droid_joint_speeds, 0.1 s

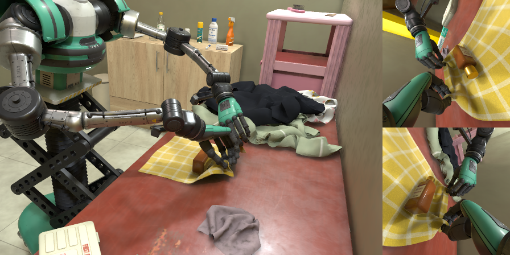R joints 50 46 -43 86 76 -42 -66, 649 -202 801, 55 -5 -84, 28 95 13, 0, tips 16 43 123, 21 57 125, 4 56 125, -13 52 121, -28 53 109. L joints 84 19 -91 68 83 -26 -49, 662 -61 800, 55 -7 -84, -6 99 -12, 1, tips 15 -42 122, 21 -57 125, 4 -59 125, -13 -55 122, -27 -57 109. Torso joints 197. Base. Camera 742 -926 1234, -24 88 -42, 96 28 5

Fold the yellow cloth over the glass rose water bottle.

[0.00, -0.02, 0.00, -0.03, 0.01, 0.00, -0.03, 1.00, 0.000, 0.000, 0.000, 0.000, 0.000, 0.000, 0.000, 0.000, 0.000, 0.000, 0.000, 0.000, 0.000, 0.000, 0.000, 0.03, -0.01, -0.06, -0.02, 0.07, 0.03, -0.01, 1.00, 0.000, 0.000, 0.000, 0.000, 0.000, 0.000, 0.000, 0.000, 0.000, 0.000, 0.000, 0.000, 0.000, 0.000, 0.000, 0.003, 0.000, 0.000, 0.00]
